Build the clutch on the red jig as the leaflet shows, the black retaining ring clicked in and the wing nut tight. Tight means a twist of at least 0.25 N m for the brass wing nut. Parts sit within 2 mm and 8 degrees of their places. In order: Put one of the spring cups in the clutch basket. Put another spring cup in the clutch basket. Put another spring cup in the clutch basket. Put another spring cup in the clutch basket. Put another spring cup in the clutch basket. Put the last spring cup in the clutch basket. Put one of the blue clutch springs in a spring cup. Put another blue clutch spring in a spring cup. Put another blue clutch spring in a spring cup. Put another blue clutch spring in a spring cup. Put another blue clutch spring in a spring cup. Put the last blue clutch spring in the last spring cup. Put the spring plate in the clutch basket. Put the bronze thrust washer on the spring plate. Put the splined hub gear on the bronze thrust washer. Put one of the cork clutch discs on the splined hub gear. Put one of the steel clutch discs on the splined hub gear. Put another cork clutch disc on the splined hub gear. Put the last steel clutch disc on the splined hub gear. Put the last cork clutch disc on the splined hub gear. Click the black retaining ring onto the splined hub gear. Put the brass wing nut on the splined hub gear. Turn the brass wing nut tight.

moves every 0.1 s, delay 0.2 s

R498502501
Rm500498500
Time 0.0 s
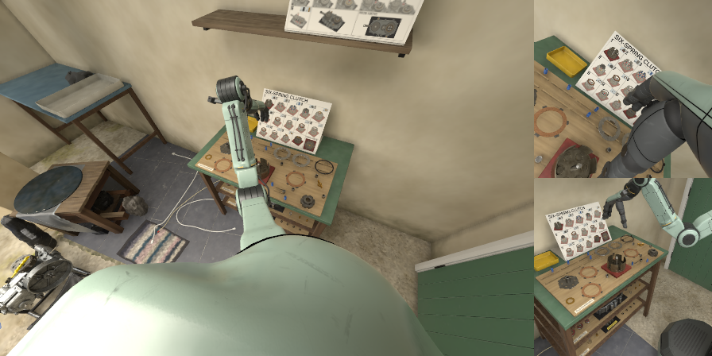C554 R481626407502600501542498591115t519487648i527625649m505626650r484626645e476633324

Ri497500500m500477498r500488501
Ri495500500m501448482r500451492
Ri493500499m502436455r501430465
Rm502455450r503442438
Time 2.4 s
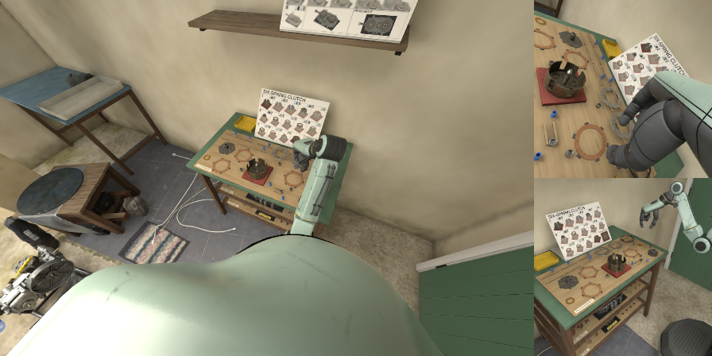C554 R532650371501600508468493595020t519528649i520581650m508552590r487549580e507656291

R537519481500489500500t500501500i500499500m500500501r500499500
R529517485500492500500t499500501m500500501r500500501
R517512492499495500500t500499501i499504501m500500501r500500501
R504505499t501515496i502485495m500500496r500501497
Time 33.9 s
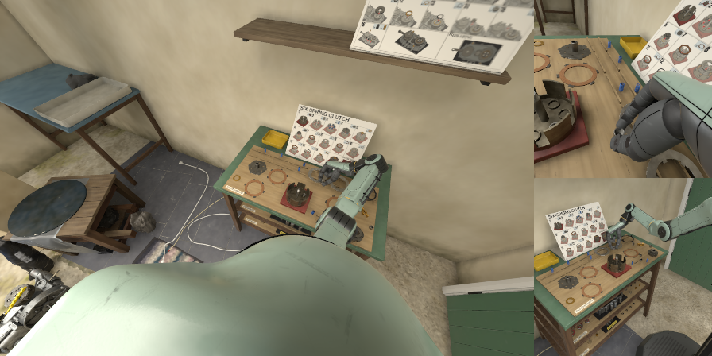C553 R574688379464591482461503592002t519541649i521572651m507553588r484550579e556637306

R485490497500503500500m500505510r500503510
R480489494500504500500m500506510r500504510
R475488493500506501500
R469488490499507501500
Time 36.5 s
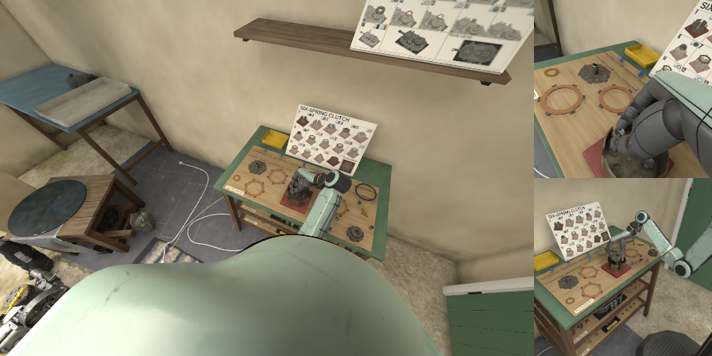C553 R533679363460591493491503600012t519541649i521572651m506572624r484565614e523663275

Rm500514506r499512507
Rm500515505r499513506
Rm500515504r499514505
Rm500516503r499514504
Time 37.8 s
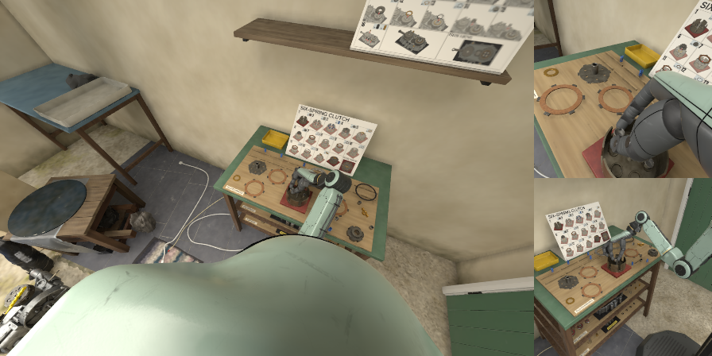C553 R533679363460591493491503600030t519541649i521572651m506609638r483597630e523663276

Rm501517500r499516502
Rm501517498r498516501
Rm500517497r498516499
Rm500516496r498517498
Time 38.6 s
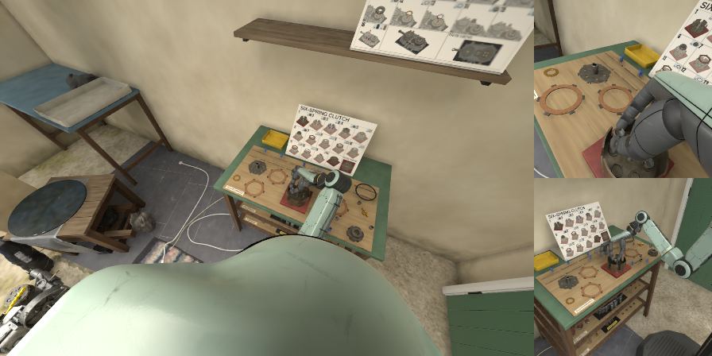C553 R533679363460591493491503600047t519541649i521572651m506643637r481626633e523663276

hold
R500506502
R500511502
R501516502
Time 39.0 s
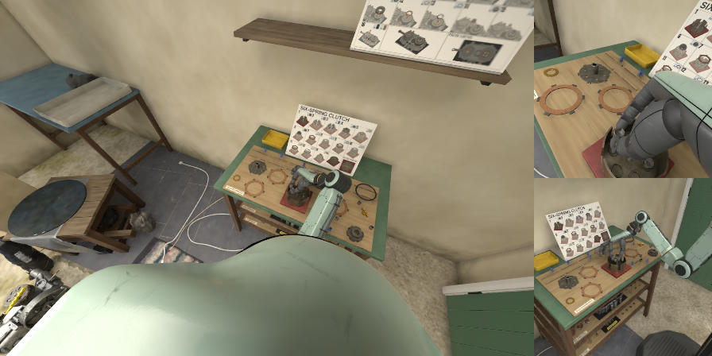C553 R533679363460591493491503600050t519541649i521572651m506649637r480637631e523663276

R501518502
R501519502
R501519503
R500517502
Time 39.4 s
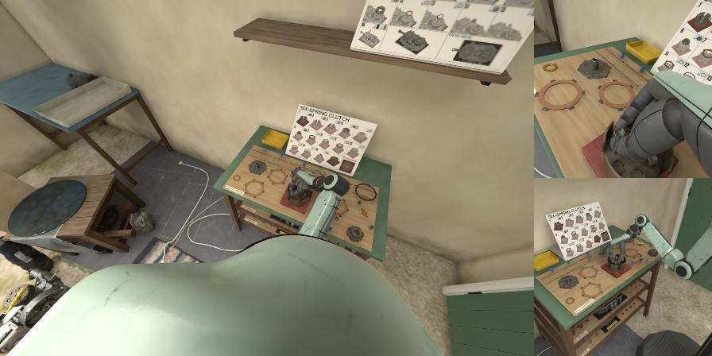C553 R533685363460591493491503599050t519541649i521572651m506649637r480637631e522664274

R500515502
R500514502
R501512502
R501509502
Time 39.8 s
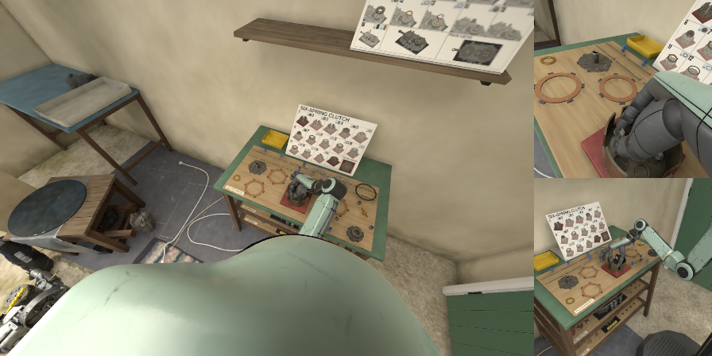C553 R533691363460591493491503600050t519541649i521572651m506649637r480637631e521664272

R501508503
hold
hold
hold
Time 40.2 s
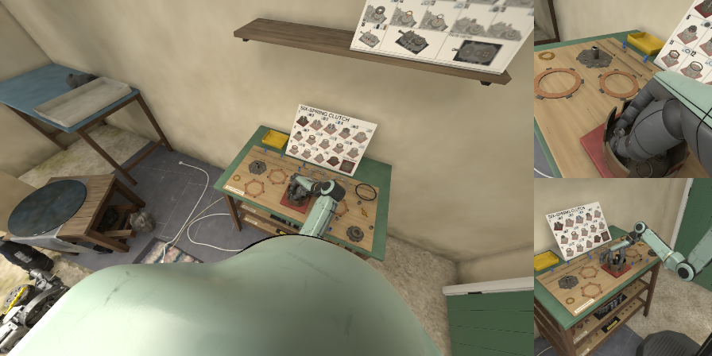C553 R533694363460591493491503600050t519541649i521572651m506649637r480637631e520664272

Rt499492499i499508500m500506500r500506499
Rt499488499
R500503502t499485498i499508499m500506499r500506499
Rt500498500i502503500m500506498r499505500
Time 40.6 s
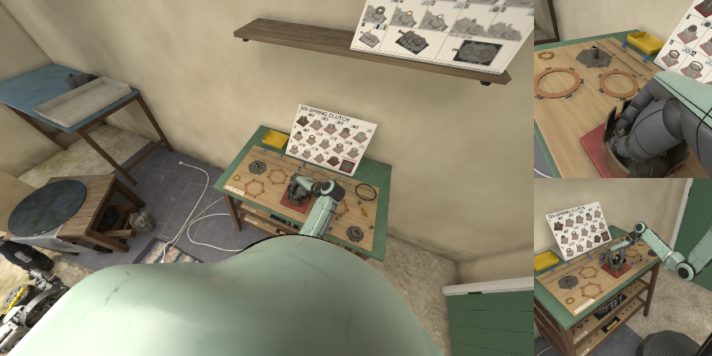C553 R533695363460591493491503600052t519540649i521573651m506651637r480639631e520664272

Rt501505501i503499500m500506498r499505500
Rt501505502i504500501m500506499r499505499
Ri505498501m500505499r500506498
Ri504497501m500505498r500506498
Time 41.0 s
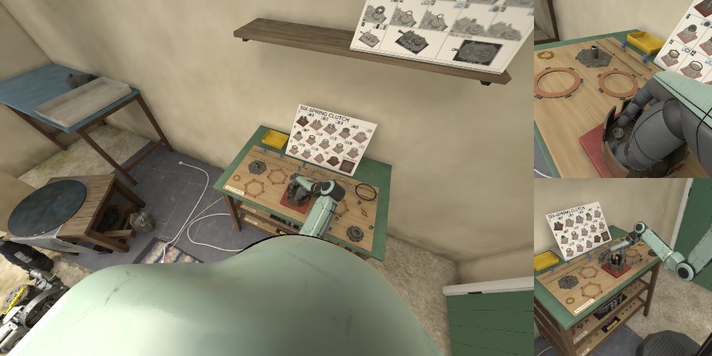C553 R533695363460591493491503600066t519533648i522579650m506659635r479647631e520664272

Ri501498501m500506498r500505498
Ri498500500m500505498r500505498
Ri495502499m500505498r500505498
Ri499503499m500506497r499505498
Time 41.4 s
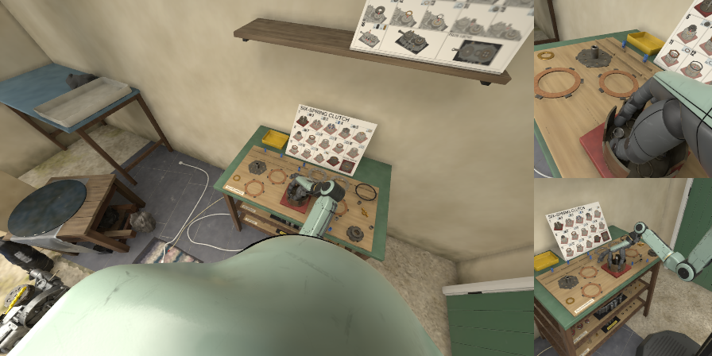C553 R533695363460591494491503600065t519537649i527576651m506667633r479655628e520665272

Ri502503499m500506497r499504498
R501499502m500506496r499505498
R500494502i505503500m500506495r500505498
R499489503i505505500m500506495r500505497
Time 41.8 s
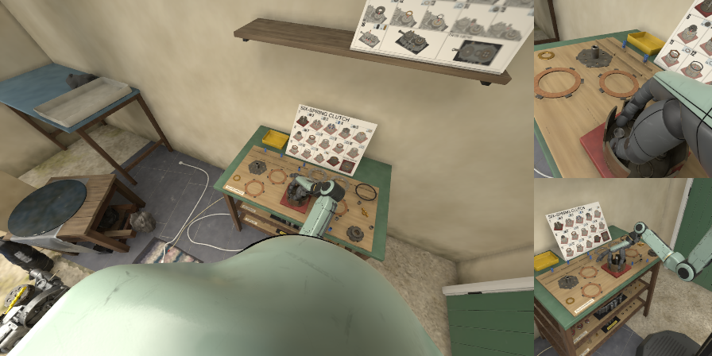C553 R533695363460591493491503600069t519538649i524577650m506675629r478661625e520665272

R499486503i505507501m500505495r500506495
R499482504i503510502r499506495
R499479503i499511502r499505495
R499479502i495504501
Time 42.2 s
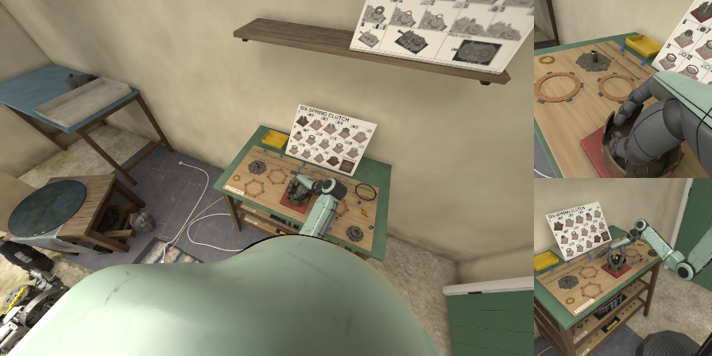C553 R533690363460591494491503600073t519538649i529578649m506683623r478668621e521664273

R500481502i496496499
R501490502i498493499
R501499503i500494499
hold
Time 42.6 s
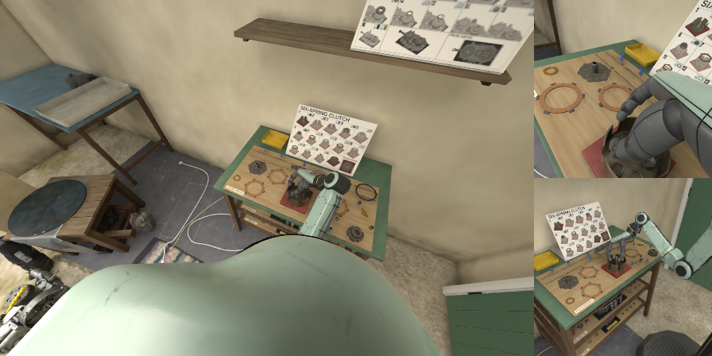C553 R533680363460591494491503600078t519537649i527586651m506684622r477673617e523663275

Ri501498500
R500502502
R501501502
R501500502
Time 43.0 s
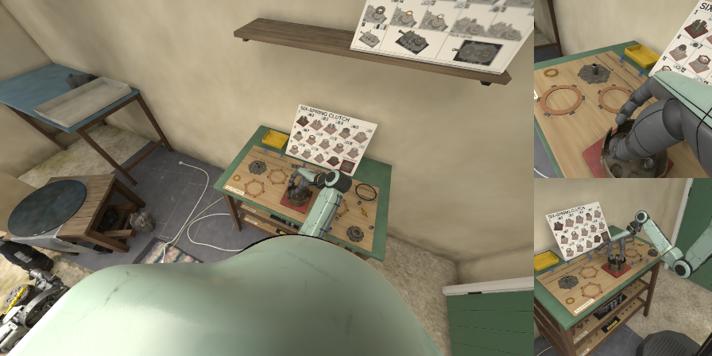C553 R533679363460591493491503600075t519537649i527579650m506684622r477673617e523663276

hold
hold
hold
R500500502
R500494502e494496486
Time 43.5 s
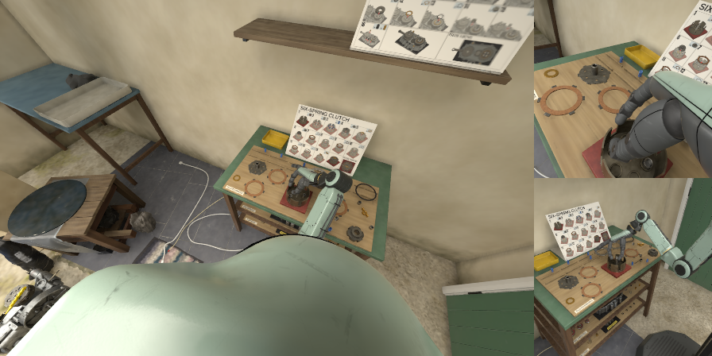C553 R533678363460591493491503600075t519538649i527579650m506684622r477673617e523663276

R500487503e494488486
R500480503e494484487
R500478502e495484487
R501479503e495484487
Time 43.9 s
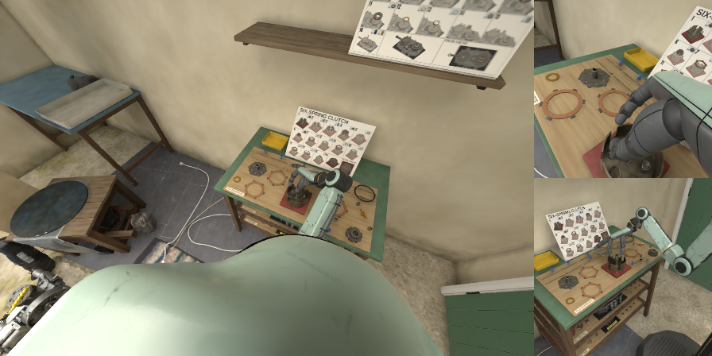C553 R533678363460591493491503600074t519538649i527579650m506684622r477673617e523664276

R501481503e494484486
R501483503e493484485
R500482502e493484485
R500482502e493485485
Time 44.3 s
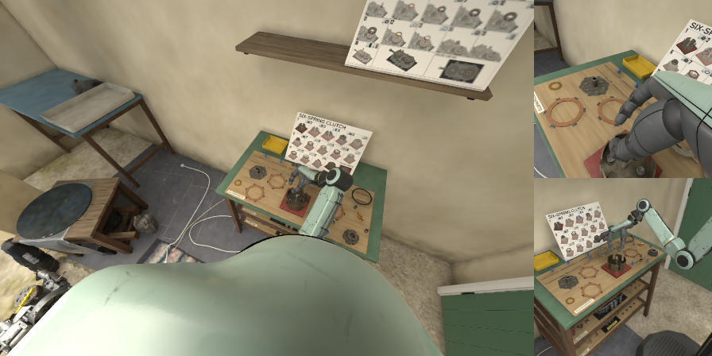C553 R533676363460591493491503600074t519538649i527579650m506684622r477673617e523664277

R500487503e492486483
R501495503e492491482
hold
hold
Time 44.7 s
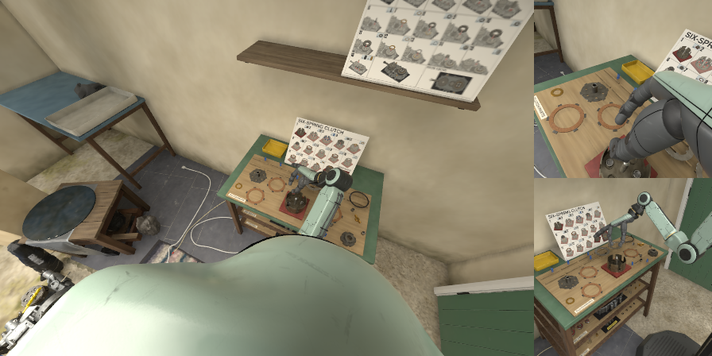C553 R533677363460591494491503600074t519538649i527579650m506684622r477673616e523664277

hold
hold
R506503498500497497500t500490501i498501500m499490510r501491510
R512504493501493494500t500466500i493499500m499428529r504429527
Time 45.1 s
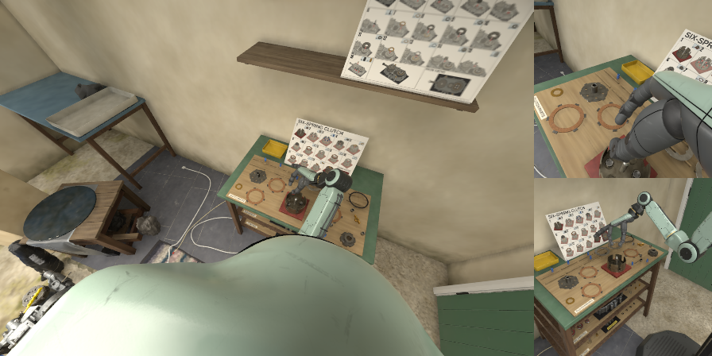C553 R533678363460591493491503600074t519538649i527579650m506684622r477673616e523663277

R516506490502490492500t500472500m500382500r508385497
R518509488503487491500t500485499m503392450r508397445
R518510488503486491500t500497499
R517511488503487490500t500501499m502488467
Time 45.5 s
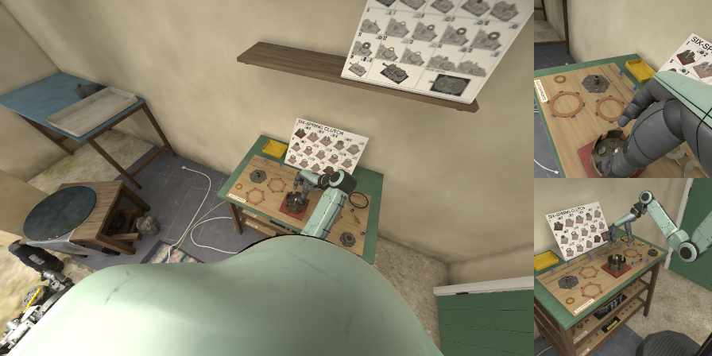C553 R539680359470595491479502598051t519510649i521578650m504582639r487573631e524663277

R516512489504487490500t500504500r501500493
R516513489505486491500t500507500
R516514488505486491500t500509500
R516515488505487491500t500511500
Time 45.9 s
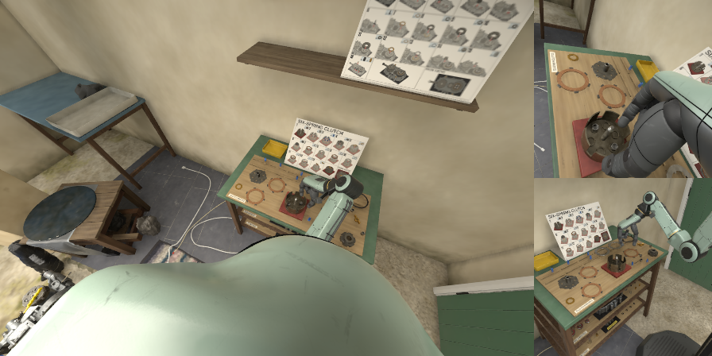C553 R547684352486599493459501591034t519512649i521578650m508553590r486548580e525663275

R516516488506487492500t500511500
R516518488506487492500t500511500
R517520488506487492500
R517521488507487493500t500509498i501491498m500500498r500500499
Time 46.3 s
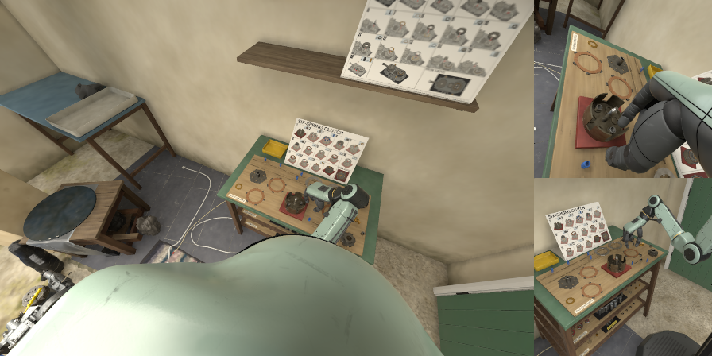C553 R554689347499600500443499582023t519523649i521578650m508553590r486548580e524664271

R517522487508486493500t500501500i500501500m500500499r501500500
R517524487508486493500t500503500r501500500
R518526486508487494500t501506499i501497499r500500499
R519527486508487495500t500501500i500502500m500500501r499500500
